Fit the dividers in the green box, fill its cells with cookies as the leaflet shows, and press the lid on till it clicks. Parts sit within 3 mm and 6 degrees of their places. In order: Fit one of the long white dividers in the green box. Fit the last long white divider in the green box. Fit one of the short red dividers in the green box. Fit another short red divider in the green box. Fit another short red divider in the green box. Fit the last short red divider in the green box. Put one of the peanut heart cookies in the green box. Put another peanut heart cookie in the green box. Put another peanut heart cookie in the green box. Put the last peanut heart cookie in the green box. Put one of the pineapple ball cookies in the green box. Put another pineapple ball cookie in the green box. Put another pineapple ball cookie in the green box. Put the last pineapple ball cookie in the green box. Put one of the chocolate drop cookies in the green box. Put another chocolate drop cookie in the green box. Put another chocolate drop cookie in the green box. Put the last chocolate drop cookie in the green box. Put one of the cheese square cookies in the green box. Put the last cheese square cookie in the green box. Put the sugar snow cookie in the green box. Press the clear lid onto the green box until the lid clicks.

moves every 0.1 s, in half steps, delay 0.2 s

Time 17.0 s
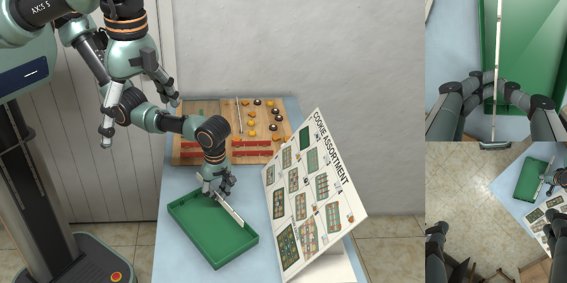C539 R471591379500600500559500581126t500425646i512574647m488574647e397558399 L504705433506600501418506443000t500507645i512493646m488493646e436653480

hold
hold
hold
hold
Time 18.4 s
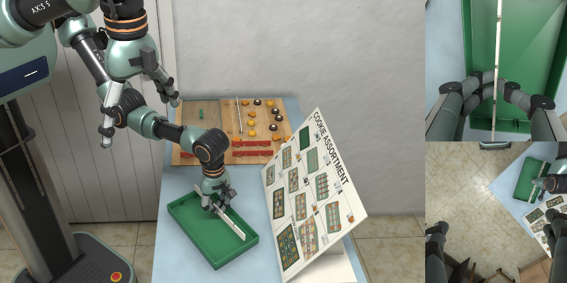C539 R471591380500600500559500581126t500425646i512574647m488574647e397558399 L504707430507600501419506442000t500507645i512493646m488493646e436652478

L500504498
L498504500
L498506500
L496506501
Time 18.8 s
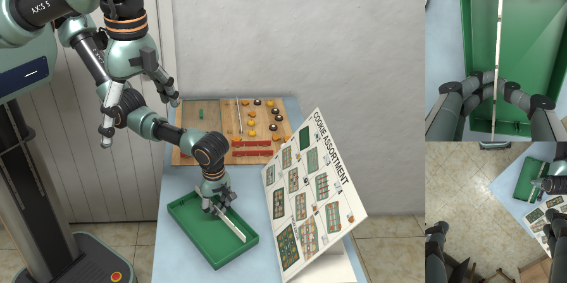C539 R471591380500600500559500581126t500425646i512574647m488574647e397558399 L505708429508600503419508442000t500507645i512493646m488493646e436651477

L496502501
L495500503
L495498505
L495500505
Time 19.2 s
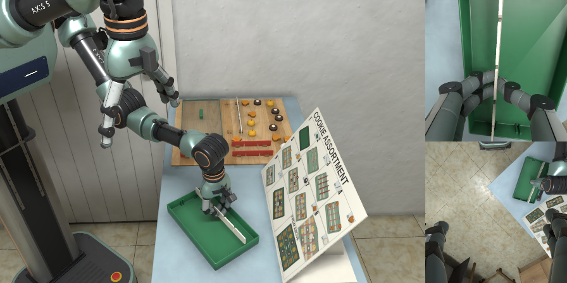C539 R471591380500600500559500581126t500425646i512574647m488574647e397558399 L504710429508600503419508442000t500507645i512493646m488493646e436652477

L495502503
L498506502
L498508500502500500500
L498510500
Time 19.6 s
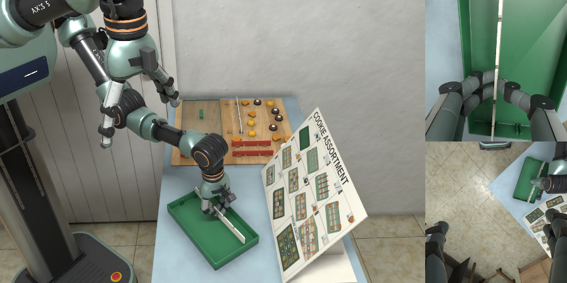C539 R471591380500600500559500581126t500425646i512574647m488574647e397558399 L504710430508600503419508442000t500507645i512493646m488493646e436652477

L498508500504500503500
L498508500
L498508498
L498510500502500500500
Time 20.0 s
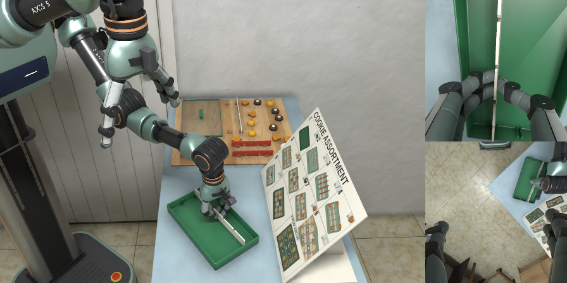C539 R471591380500600500559500581126t500425646i512574647m488574647e397558399 L504713430507600505419508442000t500507645i512493646m488493646e437650476

L498510500
L498508500500500500500
L498508502
L498506502
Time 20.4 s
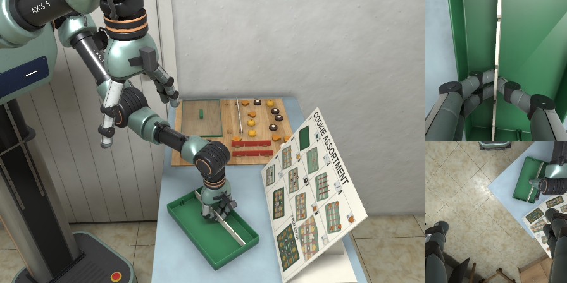C539 R471591380500600500559500581126t500425646i512574647m488574647e397558399 L504715430507600506419509442000t500507645i512493646m488493646e438650476

L498508502
L498506500i500518491m500518490
hold
hold
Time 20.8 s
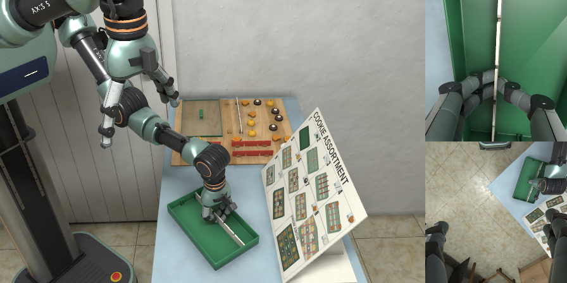C539 R471591380500600500559500581126t500425646i512574647m488574647e397558399 L504717430506600506419508442000t500507645i512493646m488493646e438649476

hold
L498498500
hold
hold
hold
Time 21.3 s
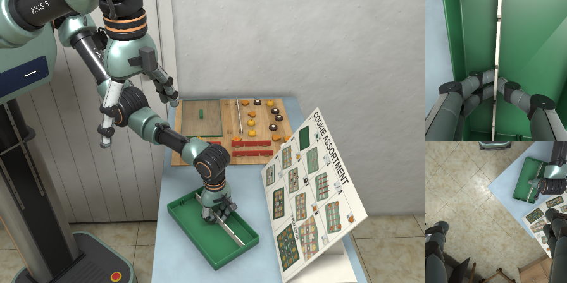C539 R471592380500600500559500581126t500425646i512574647m488574647e397558399 L504717430507600506419509442000t500507645i512493646m488493646e438649475

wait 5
Lt500489495i500510496m500510496
Lt500499500i500501500m500501500
Lt500501500i500499500m500499500
L498498502t500502500i500498500m500498500
Lt500503499i500497499m500497499
Lt500504499i500496499m500496499
hold
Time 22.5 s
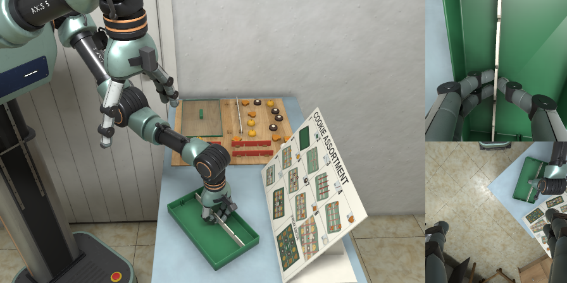C539 R471591380500600500559500581126t500425646i512574647m488574647e397558399 L504717430506600505419508442002t500510645i512490646m488491646e438649476

Lt500503500i500497500m500497500
L496488501t500502501i500498501m500498501
L496470501
L497454508t500501501
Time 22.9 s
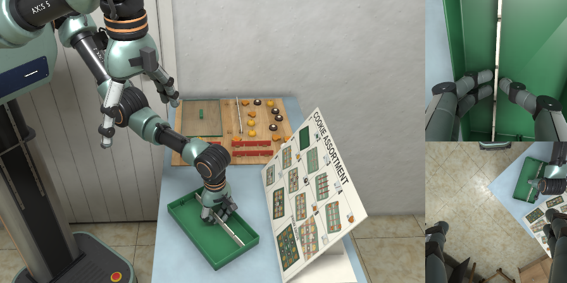C539 R471591380500600500559500581126t500425646i512574647m488574647e397558399 L504717430506600506419508442010t500514645i512487646m488487646e438649476

L501448520500502500500
L505454545500506502500
L510468577500510502500
L514482600500512502500
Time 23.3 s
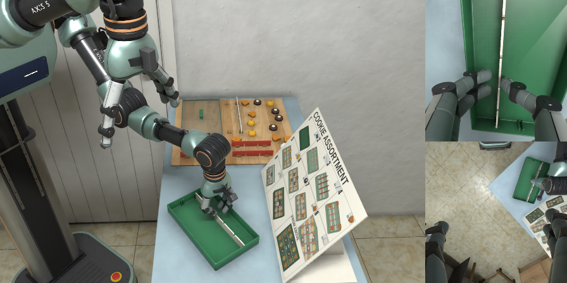C539 R471591379500600500559500581126t500425646i512574647m488574647e397558399 L505708434506600505418508444012t500515645i512486647m488486647e437652479

L514494612500514502500
L516496614500514502500
L516498612500514502500
L516498612500514502500
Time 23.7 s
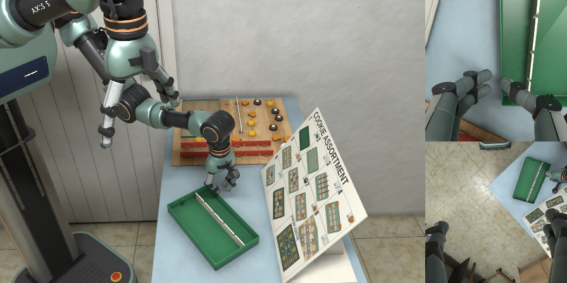C539 R471591380500600500559500581126t500425646i512574647m488574647e397558399 L509705458506600504412507453012t500515645i512486647m488486647e438657496

L514498614500514502500
L516498614498514502500
L516498612498514502500
L516498614500514502500
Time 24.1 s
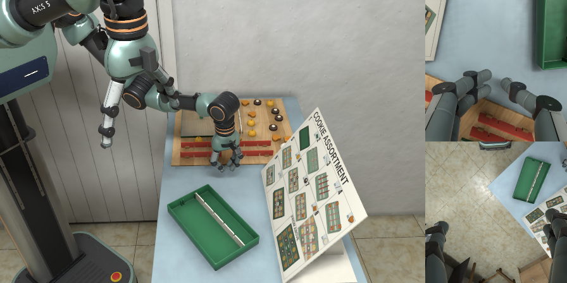C539 R471591380500600500559500581126t500425646i512574647m488574647e397558399 L512706478505600503408506461012t500515645i512486647m488486647e441657517

L514496612500514502500
L515496610500514502500
L514496612500514502500
L514498614500514502500
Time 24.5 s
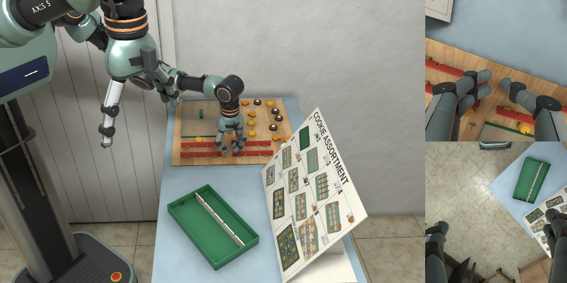C539 R471591380500600500559500581126t500425646i512574647m488574647e397558398 L517706505503600502404504472012t500515645i512486647m488486647e443651537

L514498612500514502500
L514496612500514502500
L516496612500514502500
L515498610500512502500
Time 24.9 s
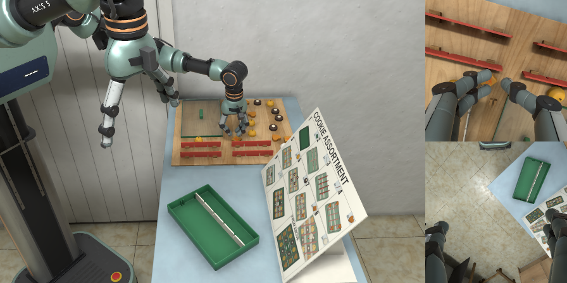C539 R471591380500600500559500581126t500425646i512574647m488574647e397558398 L521706528502600501402502481012t500515645i512486647m488486647e444640553

L514498612500514502500
L515498610500514500500
L515500610500514500500
L511506597500512500500
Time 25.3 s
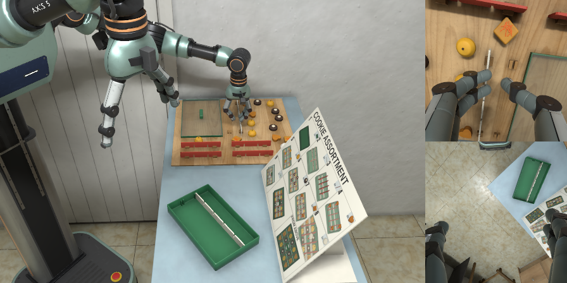C539 R471591380500600500559500581126t500425646i512574647m488574647e397558398 L525706551501600500400501491012t500515645i512486647m488486647e446632559

L509512570500508500500
L503516541500506500500
L499508516
hold
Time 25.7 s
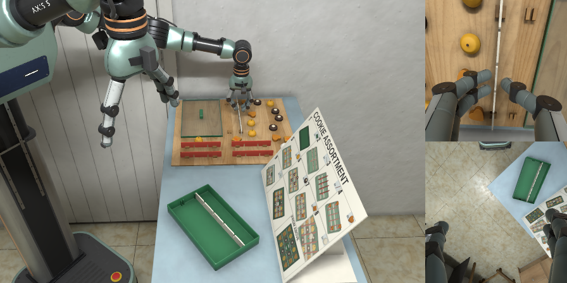C539 R471591380500600500559500581126t500425646i512574647m488574647e397558398 L527709564500600499400500497012t500515645i512486647m488486647e449630557

L494496499502500500500
L494496499
hold
L496500499
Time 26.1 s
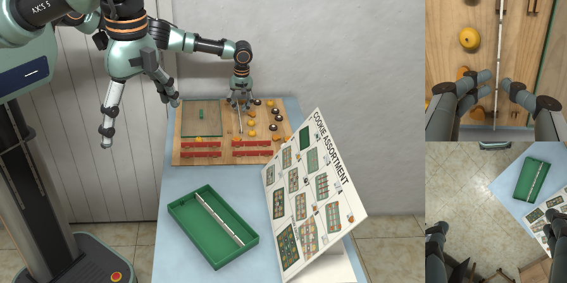C539 R471591380500600500559500581126t500425646i512574647m488574647e397558398 L527709564500600500400500497012t500515645i512486647m488486647e450630557

L494510499
L494518499
L494524497
L496522499
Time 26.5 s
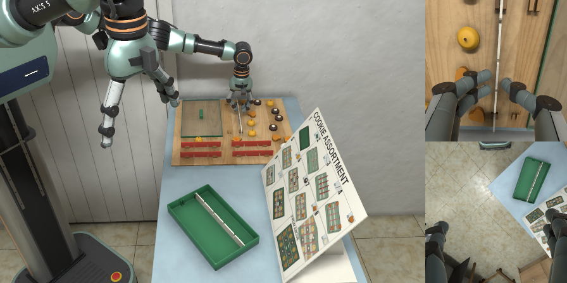C539 R471591380500600500559500581126t500425646i512574647m488574647e397558398 L527711564500600500400500497012t500515645i512486647m488486647e450631555

L496518499
L496510499
hold
hold
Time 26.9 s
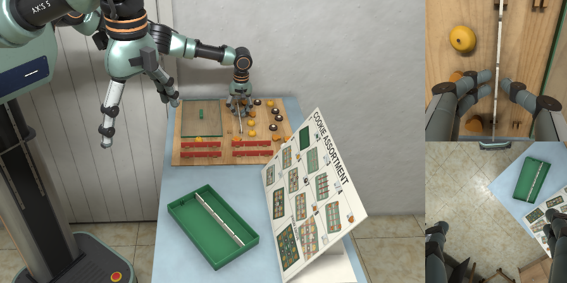C539 R471592380500600500559500581126t500425646i512574647m488574647e397558398 L527716564500600500400500497012t500515645i512486647m488486647e451633552

L494496499t500497500i500504500m500503500
Lt500495500i500505500m500505500
Lt500495500i500505500m500505500
Lt500495500i500505500m500505500
Lt500495500i500505500m500505500
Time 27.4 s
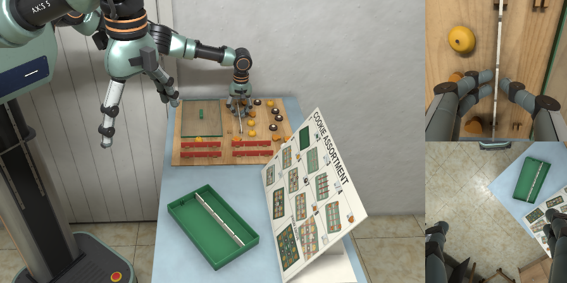C539 R471591380500600500559500581126t500425646i512574647m488574647e397558398 L526716564500600500400500497004t500511646i512490647m488490647e451633552

Lt500497499i500503499m500502499
Lt500489494i500509496m500508496
Lt500481489i500515492m500515492
Lt500479487i500517491m500517491
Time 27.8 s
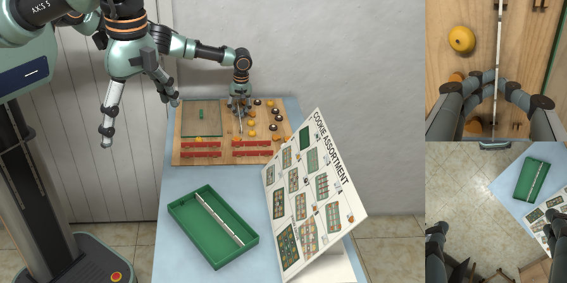C539 R471591380500600500559500581126t500425646i512574647m488574647e397558398 L526716564500600500400500497000t500508646i512492647m488492647e451633552

Lt500479488i500518491m500517492
Lm500517492
hold
L494494499
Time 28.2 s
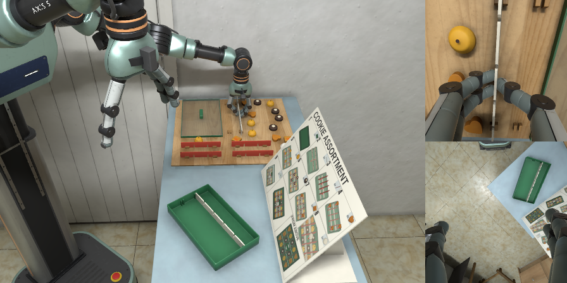C539 R471591380500600500559500581126t500425646i512574647m488574647e397558398 L526716564500600500400500497000t500507645i512493646m488493646e451633552

hold
hold
hold
L494474499
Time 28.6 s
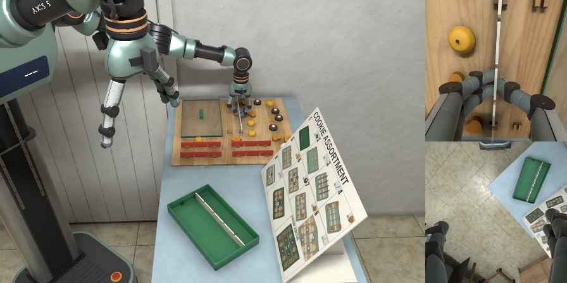C539 R471591380500600500559500581126t500425646i512574647m488574647e397558398 L526716564500600500400500497000t500507645i512493646m488493646e451633553

L494454497
L490442486500498500500
L487448468500496500500
L482460436500492498500
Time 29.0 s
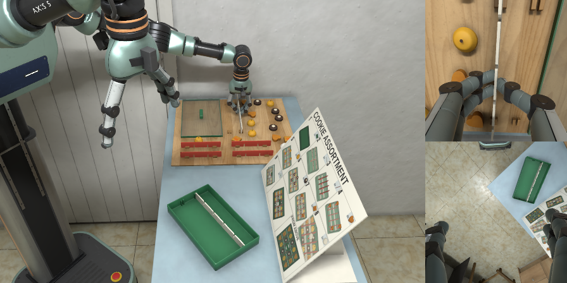C539 R471591380500600500559500581126t500425646i512574647m488574647e397558398 L526710563500600500400500497000t500507645i512493646m488493646e448630558

L478476411498490498500
L473486394498488500500
L473492392498488500500
L473496390498486500500
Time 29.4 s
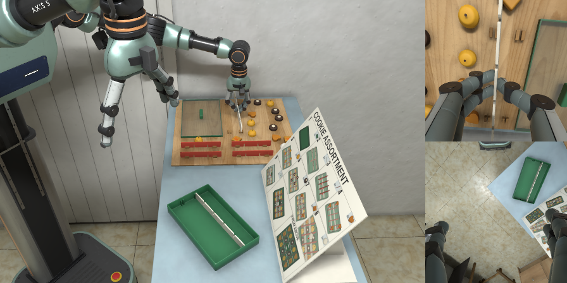C539 R471591380500600500559500581126t500425646i512574647m488574647e397558398 L522703547501600500401501490000t500507645i512493646m488493646e445629563

L473498392498486498500
L473498392498486498500
L473496392498488500500
L473496390498488500500
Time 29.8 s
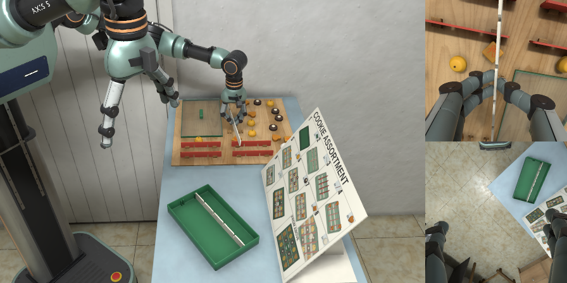C539 R471592380500600500559500581126t500425646i512574647m488574647e397558398 L518703527502600500402502481000t500507645i512493646m488493646e443638557

L474498388498488498500
L474498388500486498500
L473496390500486498500
L473496392500488498500
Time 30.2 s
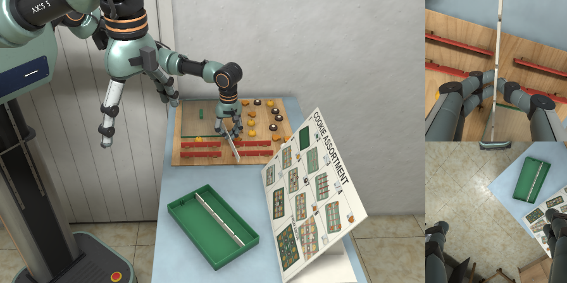C539 R471591380500600500559500581126t500425646i512574647m488574647e397558398 L513703504503600499404503473000t500507645i512493646m488493646e441650543

L471498390500488498500
L473498392500488500500
L473498392498486498500
L473498390498486498500
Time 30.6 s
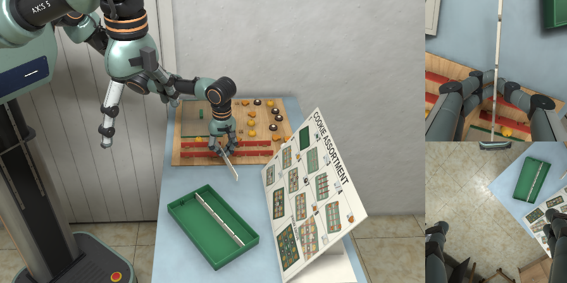C539 R471591380500600500559500581126t500425646i512574647m488574647e397558398 L507703479504600500407503463000t500507645i512493646m488493646e438658523

L473498392500488498500
L473498392500488498500
L471498390500486498500
L473496390500486498500
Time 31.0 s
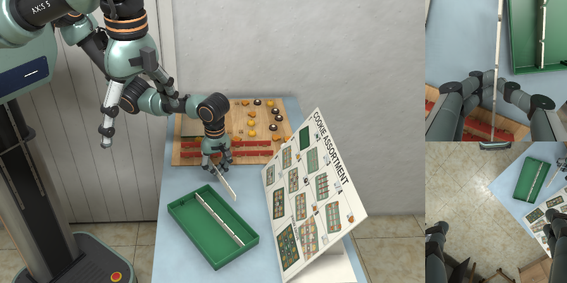C539 R471591380500600500559500581126t500425646i512574647m488574647e397558399 L502703457505600500411504454000t500507644i512493646m488493646e434661501

L474496388500488498500
L475500395500488498500
L474506399498488498500
L480512422498490498500
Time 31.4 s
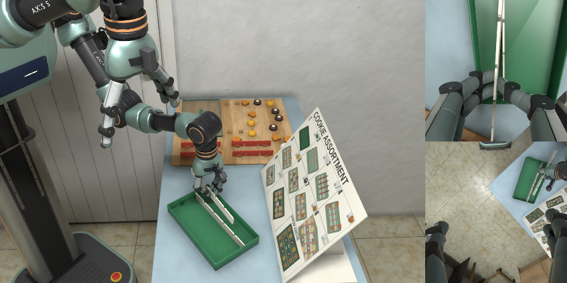C539 R471591380500600500559500581126t500425646i512574647m488574647e397558399 L497703437506600500415505447000t500507644i512493646m488493646e430657482

L486516449500494498500
L492512476
hold
hold
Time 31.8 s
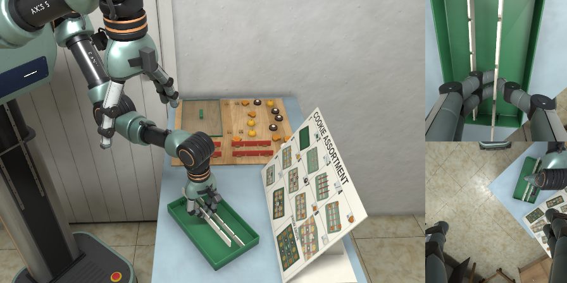C539 R471591379500600500559500581126t500425646i512574647m488574647e397558399 L494706422507600501419506442000t500507644i512493646m488493646e429654473

L498498502498500500500
hold
hold
L498500498503500496500
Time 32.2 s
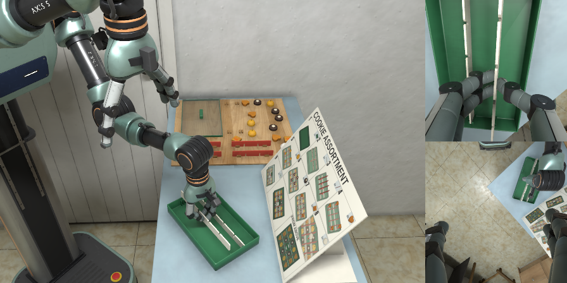C539 R471591380500600500559500581126t500425646i512574647m488574647e397558399 L494707422507600500419506442000t500507644i512493646m488493646e429654473

L499504496503498492500
L497506495
L496506499
L498506502
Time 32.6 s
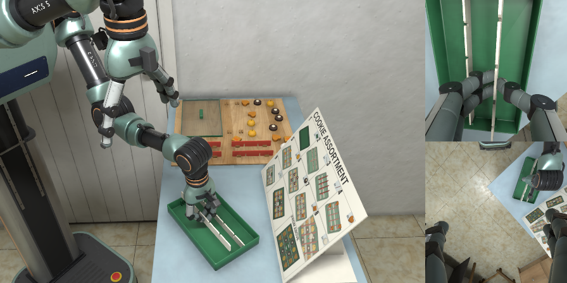C539 R471591380500600500559500581126t500425646i512574647m488574647e397558399 L494708422510599502420509441000t500507644i512493646m488493646e427654472

L498506502t500481489i500519490
L497504504
L495502503
L495500503
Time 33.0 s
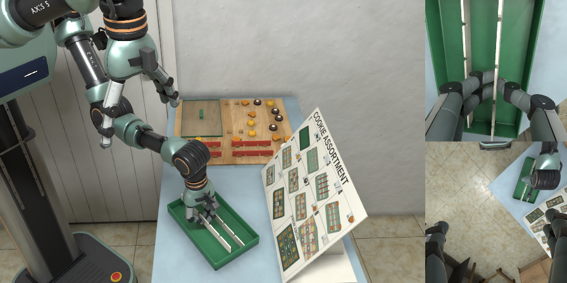C539 R471591380500600500559500581126t500425646i512574647m488574647e397558399 L494709422510599502420509441000t500507645i512493646m488493646e427654473

L495498503
L495500503
L496504501
L498508502502500500500
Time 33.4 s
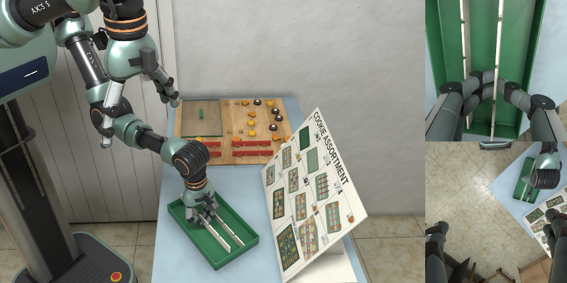C539 R471591380500600500559500581126t500425646i512574647m488574647e397558399 L494710422510599502420509441000t500507645i512493646m488493646e427655473

L498510500504500503500
L498510500
L500510500502500502500
L498510500502500500500
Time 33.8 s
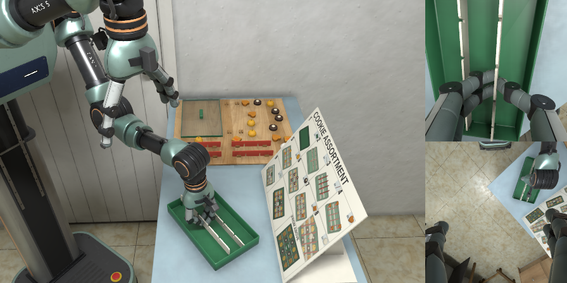C539 R471591380500600500559500581126t500425646i512574647m488574647e397558399 L494712422509600504420509441000t500507645i512493646m488493646e428654473

L498510500502500500500
L498510500
L498510500
L498510500
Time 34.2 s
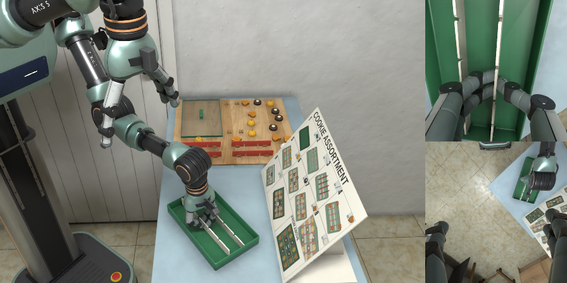C539 R471591380500600500559500581126t500425646i512574647m488574647e397558399 L494714422508600505420509441000t500507645i512493646m488493646e429653472

L498512500
L500498500
L498498500
hold
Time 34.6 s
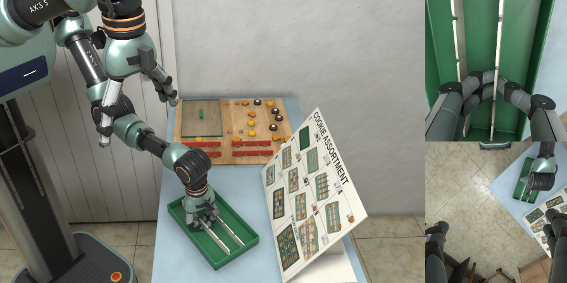C539 R470591380500600500559500581126t500425646i512574647m488574647e397558399 L494715422509600504420510441000t500507644i512493646m488493646e429653472

hold
Lt500481490i500517491m500518491
hold
hold
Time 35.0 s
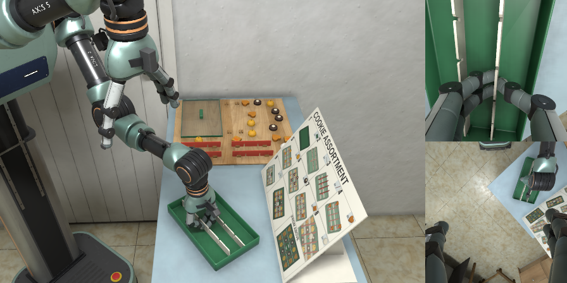C539 R471591380500600500559500581126t500425646i512574647m488574647e397558399 L494715422508600505420509441000t500507644i512494646m488493646e429653472

L496496499
L496492499
hold
hold
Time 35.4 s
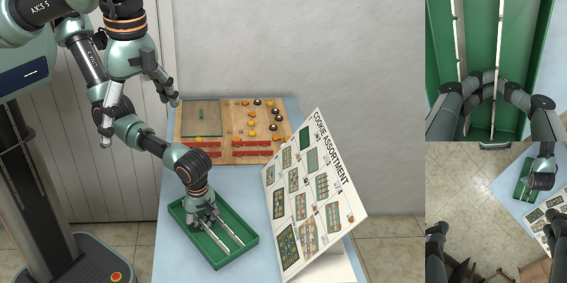C539 R471592380500600500559500581126t500425646i512574647m488574647e397558399 L494714422508600505420509441000t500507645i512494646m488493646e429653472

hold
hold
L498498500
hold
L500498502
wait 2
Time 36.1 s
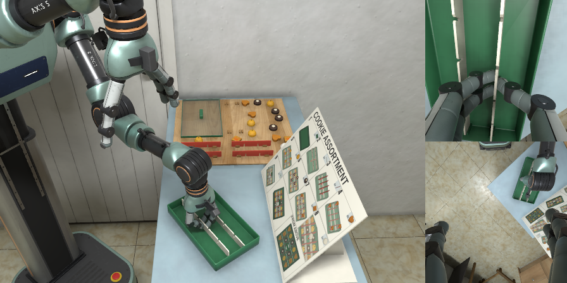C539 R471591380500600500559500581126t500425646i512574647m488574647e397558399 L494714422508600505419509441000t500507645i512494646m488493646e429653472

hold
L500498502500498500500
L499498504502496498500
L500502502504496499500
L498506502506498501500
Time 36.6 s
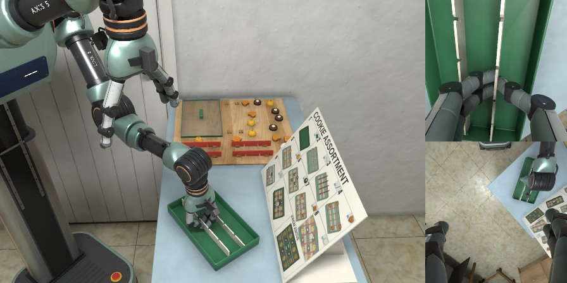C539 R471591380500600500559500581126t500425646i512574647m488574647e397558399 L494714422509600505420510440000t500507645i512494646m488493646e429653472

L498508500506498503500
L498510500506500503500
L498512500506500503500
L498510500505500505500
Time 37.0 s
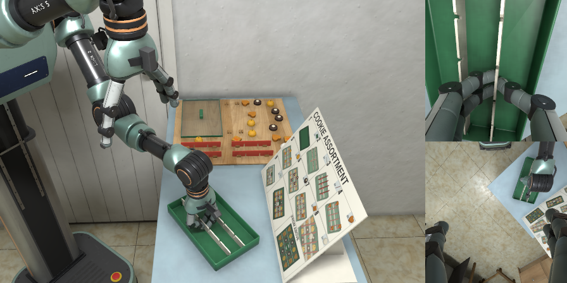C539 R471591380500600500559500581126t500425646i512574647m488574647e397558399 L494716422507599509421511440000t500507645i512494646m488493646e431651470

L498506500
hold
hold
Li500517492m500519490
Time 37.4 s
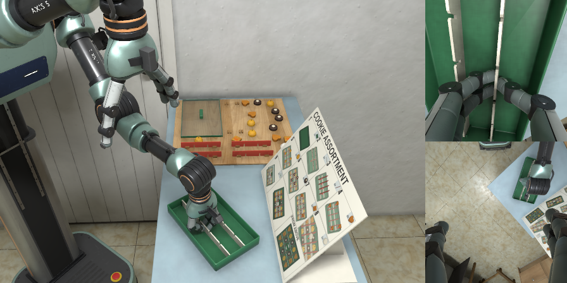C539 R471591380500600500559500581126t500425646i512574647m488574647e397558399 L494717422505599512421511440000t500507645i512494646m488493646e433648469

Lt500482491i500515493m500517491
Lt500492496i500507497m500508496
Lt500501500i500499500m500499500
Lt500502500i500498500m500498500
Lt500503500i500497500m500497500
Lt500504500i500497500m500497500
Li500497500m500497500
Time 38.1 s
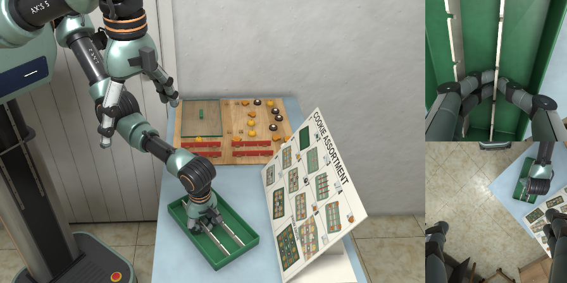C539 R471592380500600500559500581126t500425646i512574647m488574647e397558399 L494718422505599511421511440002t500510645i512491646m488490647e433648469

Li500497500m500497500
Lt500502500
L498482502i500498500m500498500
L498460502
L496446512500496500500t500501501i500499501
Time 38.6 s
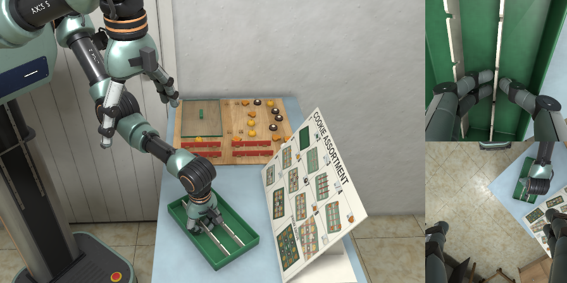C539 R471591380500600500559500581126t500425646i512574647m488574647e397558399 L494718422505599511421511440009t500514645i512488646m488487647e433648469

L495444530500490500500
L494458562498480500500
L493474592496470501500
L492488614495462503500
